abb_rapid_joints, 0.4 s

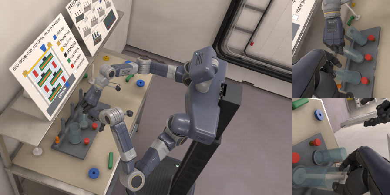R joints 2 79 -62 64 81 -61 -60, 577 154 1036, 48 19 -85, -26 96 7, 16, tips 15 25 124, 15 68 125, 7 43 73, -9 40 63, -21 38 58. L joints 61 77 -43 103 86 -98 -17, 462 269 1114, 15 9 -98, -67 74 -3, 42, tips 15 -7 124, 15 -86 125, 6 -43 74, -9 -40 66, -21 -39 59. Torso joints 555. Base. Camera 185 1097 2344, 6 -66 -75, -94 -28 17
T_ROB_R: MoveAbsJ [1.5,78.9,-62.0,64.0,81.3,-61.0,-60.5], vmax, fine, tool0;
T_ROB_R: g_MoveTo 15.5;
T_ROB_R: Set_thumb [15.1,25.1,124.1];
T_ROB_R: Set_index [15.2,68.1,125.1];
T_ROB_R: Set_middle [6.6,43.2,72.9];
T_ROB_R: Set_ring [-9.5,39.8,63.3];
T_ROB_R: Set_little [-21.2,38.3,58.4];
T_ROB_L: MoveAbsJ [60.9,76.8,-42.8,102.9,85.5,-98.3,-16.9], vmax, fine, tool0;
T_ROB_L: g_MoveTo 42.2;
T_ROB_L: Set_thumb [15.5,-7.5,124.1];
T_ROB_L: Set_index [15.4,-86.0,125.3];
T_ROB_L: Set_middle [6.2,-43.3,74.1];
T_ROB_L: Set_ring [-9.5,-39.8,66.0];
T_ROB_L: Set_little [-21.4,-38.9,59.2];
Set_torso [554.9];
Set_base [0.0,0.0,0.0];

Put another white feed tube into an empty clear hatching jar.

T_ROB_R: MoveAbsJ [5.6,78.2,-63.6,73.3,76.3,-61.0,-51.0], vmax, fine, tool0;
T_ROB_R: g_MoveTo 15.8;
T_ROB_R: Set_thumb [14.4,25.4,124.2];
T_ROB_R: Set_index [15.3,67.3,125.1];
T_ROB_R: Set_middle [6.6,43.2,74.0];
T_ROB_R: Set_ring [-9.5,39.7,66.4];
T_ROB_R: Set_little [-21.0,38.4,58.8];
T_ROB_L: MoveAbsJ [60.9,76.9,-42.8,103.0,85.5,-98.3,-16.9], vmax, fine, tool0;
T_ROB_L: g_MoveTo 41.8;
T_ROB_L: Set_thumb [15.4,-7.6,124.1];
T_ROB_L: Set_index [15.4,-85.4,125.3];
T_ROB_L: Set_middle [6.2,-43.3,74.2];
T_ROB_L: Set_ring [-9.5,-39.8,66.1];
T_ROB_L: Set_little [-21.1,-39.0,58.9];
